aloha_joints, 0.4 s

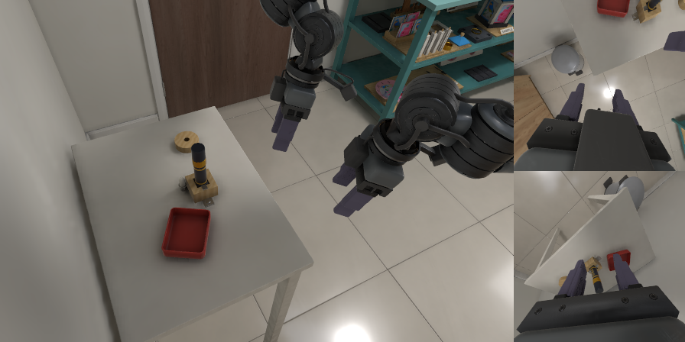R joints 18 33 -43 110 -76 -61 153, 388 -143 214, 28 8 -96, 45 87 21, 50. L joints -8 3 -25 113 -31 -87 23, 366 37 231, 24 -16 -96, -54 -84 0, 54. Torso joints 673. Base. Camera 689 288 726, -33 -55 -77, -89 45 6
[-0.146, 0.053, -0.432, 1.970, -0.537, -1.517, 0.402, 0.57, 0.308, 0.583, -0.752, 1.913, -1.326, -1.069, 2.670, 0.54, 0.673, 0.000, 0.000, 0.000]

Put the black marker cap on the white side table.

[-0.145, 0.052, -0.433, 1.970, -0.536, -1.518, 0.404, 0.57, 0.309, 0.584, -0.751, 1.913, -1.327, -1.068, 2.669, 0.54, 0.673, 0.057, -0.035, -0.118]
